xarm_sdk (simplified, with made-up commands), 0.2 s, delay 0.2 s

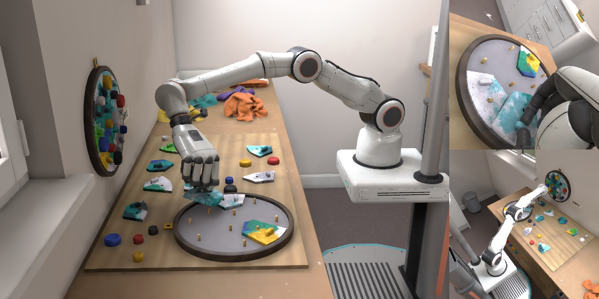R 662 345 75, 14 12 -98, -68 73 0, 0, tips 24 51 154, 27 78 156, 9 62 98, -14 57 88, -29 54 78. Base. Camera 511 1525 679, 6 -93 -37, -100 -4 -4
arm.set_servo_cartesian([661.5, 344.5, 75.5, -179.7, 10.5, -136.7])
arm.set_gripper_position(0)
arm.move_thumb(24.0, 51.0, 153.9)
arm.move_index(26.6, 78.4, 156.4)
arm.move_middle(8.7, 61.7, 98.1)
arm.move_ring(-13.6, 57.1, 87.7)
arm.move_little(-29.0, 54.2, 77.6)
base.move(0.0, 0.0, 0.0)

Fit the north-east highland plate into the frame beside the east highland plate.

arm.set_servo_cartesian([662.4, 363.6, 60.9, -180.0, 10.3, -131.2])
arm.set_gripper_position(3)
arm.move_thumb(26.5, 62.7, 148.1)
arm.move_index(28.4, 67.3, 150.1)
arm.move_middle(8.6, 61.7, 97.9)
arm.move_ring(-13.8, 57.2, 88.6)
arm.move_little(-28.5, 53.9, 77.7)
base.move(-0.2, 0.0, 0.0)
